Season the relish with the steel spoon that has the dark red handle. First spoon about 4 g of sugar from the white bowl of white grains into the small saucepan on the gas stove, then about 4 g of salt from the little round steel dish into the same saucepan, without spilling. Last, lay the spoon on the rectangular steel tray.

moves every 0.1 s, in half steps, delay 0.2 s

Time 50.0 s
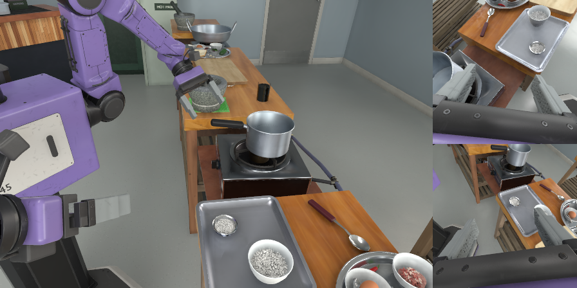C533 R458579328538554575592469476094e358566264 L498597449556566450421523443094e429513418

hold
L502500500
L510502503502502502500
L523504506507504507500
L542506506510506512500
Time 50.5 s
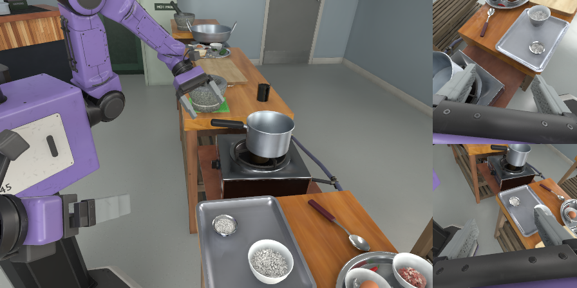C533 R458579328538554575592469476094e358566264 L499597449556567450421523443094e430513418

L562510505514508516500
L585516501517510519500
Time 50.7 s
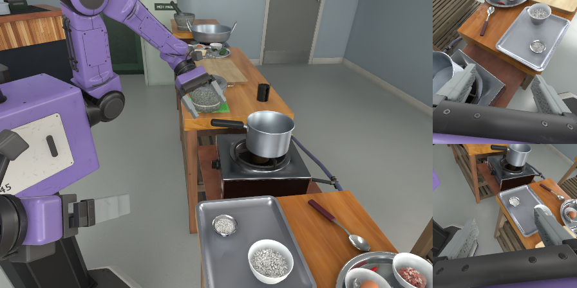C533 R458579328538554575592469476094e358566264 L501598449553570451419522445094e432514418

L606524494519512521500
L624536481521514521500
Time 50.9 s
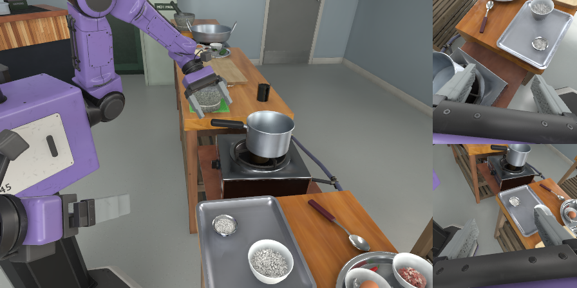C533 R458579328538554575592469476094e358566264 L508599450547574453417520448094e438515419

L639548463519514521500
L650560442515514521500
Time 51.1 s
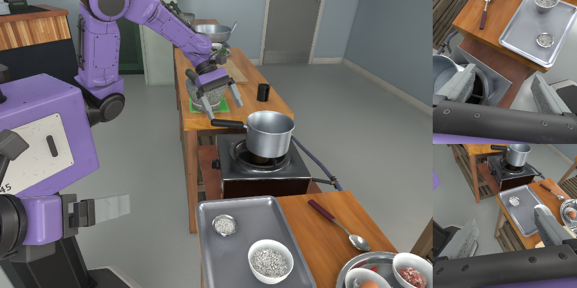C533 R458579328538554575592469476094e358566264 L515601449542579455414518452094e442515419

L658572421510512516500
L656580404504512513500
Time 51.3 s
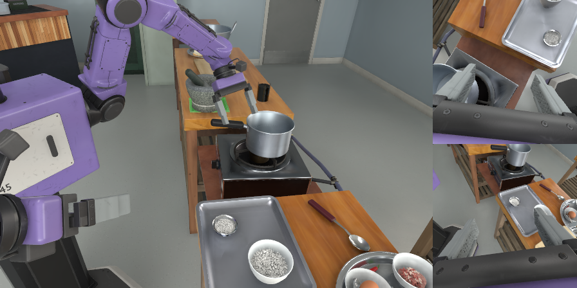C533 R458579328538554575592469476094e358566264 L526605446534584458411515457094e451519419

L652586392498508510500
L643586386493504507500e599588515
